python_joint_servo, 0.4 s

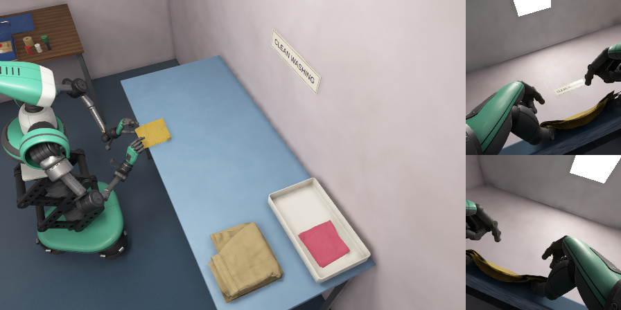R joints 31 40 -75 92 -116 -72 148, 486 -62 827, 91 41 -2, 2 -1 100, 31, tips 15 14 124, 15 78 125, 6 43 74, -10 40 67, -21 39 60. L joints 59 39 -112 92 -93 -91 143, 486 67 825, 91 -40 -2, -2 0 -100, 32, tips 15 -14 124, 15 -79 126, 6 -43 75, -10 -40 66, -21 -39 60. Torso joints 206. Base. Camera 360 -1442 2320, 28 57 -77, 91 -42 2
right.servo_j([0.545, 0.696, -1.312, 1.606, -2.016, -1.254, 2.580])
right.gripper.move(0.031)
right.move_thumb(0.015, 0.014, 0.124)
right.move_index(0.015, 0.078, 0.125)
right.move_middle(0.006, 0.043, 0.074)
right.move_ring(-0.010, 0.040, 0.067)
right.move_little(-0.021, 0.039, 0.060)
left.servo_j([1.036, 0.683, -1.963, 1.609, -1.630, -1.583, 2.498])
left.gripper.move(0.032)
left.move_thumb(0.015, -0.014, 0.124)
left.move_index(0.015, -0.079, 0.126)
left.move_middle(0.006, -0.043, 0.075)
left.move_ring(-0.010, -0.040, 0.066)
left.move_little(-0.021, -0.039, 0.060)
torso.move(0.206)
base.move(0.000, 0.000, 0.000)

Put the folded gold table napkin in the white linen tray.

right.servo_j([0.543, 0.683, -1.317, 1.579, -2.024, -1.266, 2.591])
right.gripper.move(0.021)
right.move_thumb(0.015, 0.023, 0.124)
right.move_index(0.015, 0.070, 0.125)
right.move_middle(0.007, 0.043, 0.074)
right.move_ring(-0.010, 0.041, 0.066)
left.servo_j([1.022, 0.669, -1.963, 1.579, -1.634, -1.592, 2.510])
left.gripper.move(0.022)
left.move_thumb(0.015, -0.022, 0.124)
left.move_index(0.015, -0.071, 0.126)
left.move_middle(0.006, -0.043, 0.074)
left.move_ring(-0.011, -0.040, 0.066)
left.move_little(-0.020, -0.039, 0.060)
